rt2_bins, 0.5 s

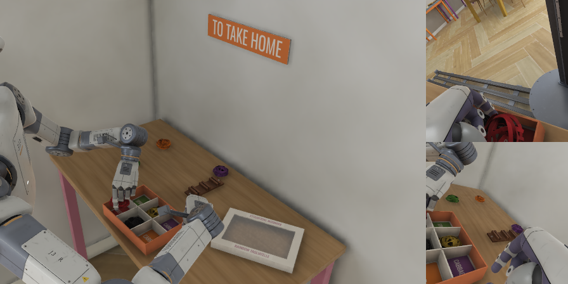R 521 -80 128, -15 40 -91, 40 86 31, 5, tips 15 32 125, 15 62 125, 7 43 74, -10 40 66, -22 39 59. L 354 144 68, -13 5 -99, 35 94 0, 40, tips 15 -8 124, 15 -84 125, 6 -44 67, -10 -41 59, -21 -40 53. Base. Camera 288 -908 905, 30 81 -51, 94 -33 3

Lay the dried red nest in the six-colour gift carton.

0 128 128 128 128 128 128 241 128 128 128 128 128 128 128 128 128 128 128 128 128 128 128 128 128 115 125 120 124 187 128 128 128 128 128 128 128 128 128 128 128 128 128 128 128 128 128 128
